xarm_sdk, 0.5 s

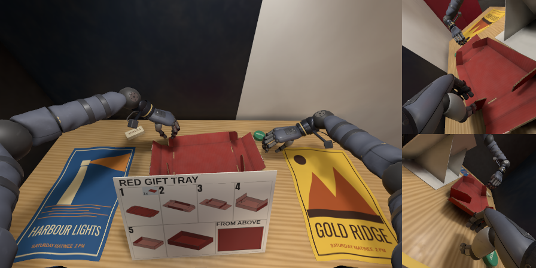R 546 -322 850, -1 22 -98, -5 97 22, 40, tips 15 20 124, 21 74 125, 4 74 125, -12 75 122, -27 77 110. L 580 140 912, 0 0 -100, -12 99 0, 16, tips 16 -32 123, 21 -62 125, 4 -64 125, -12 -65 121, -28 -67 110. Base. Head 0 49. Camera 129 0 1440, 66 0 -75, 0 -100 0
right.set_servo_cartesian([546.3, -321.9, 850.4, 167.4, 0.2, -177.0])
right.set_gripper_position(350)
right.move_thumb(14.6, 19.6, 124.4)
right.move_index(20.9, 73.9, 125.5)
right.move_middle(4.0, 74.5, 125.3)
right.move_ring(-12.2, 75.2, 121.8)
right.move_little(-27.5, 76.6, 109.5)
left.set_servo_cartesian([579.9, 140.2, 912.2, 180.0, 0.1, -173.1])
left.set_gripper_position(142)
left.move_thumb(15.6, -31.9, 123.3)
left.move_index(21.3, -61.8, 124.6)
left.move_middle(4.0, -64.1, 125.0)
left.move_ring(-12.2, -64.7, 121.3)
left.move_little(-27.7, -67.3, 109.5)
base.move(0.0, 0.0, 0.0)
head.move(-0.1, 48.8)

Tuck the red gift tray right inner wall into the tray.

right.set_servo_cartesian([543.6, -307.6, 847.1, 165.2, 0.3, -175.2])
right.set_gripper_position(359)
right.move_thumb(14.6, 18.8, 124.5)
right.move_index(20.8, 74.2, 125.5)
right.move_middle(4.1, 74.7, 125.4)
right.move_ring(-12.2, 75.0, 121.7)
right.move_little(-27.4, 76.4, 109.5)
left.set_servo_cartesian([579.2, 139.8, 886.3, 179.9, 0.2, -173.1])
left.set_gripper_position(171)
left.move_thumb(14.7, -29.6, 125.0)
left.move_index(21.2, -64.2, 125.6)
left.move_middle(4.0, -63.8, 125.7)
left.move_ring(-12.2, -65.2, 121.3)
left.move_little(-27.6, -67.1, 109.5)
base.move(-0.1, 0.0, 0.0)
head.move(-0.1, 49.0)
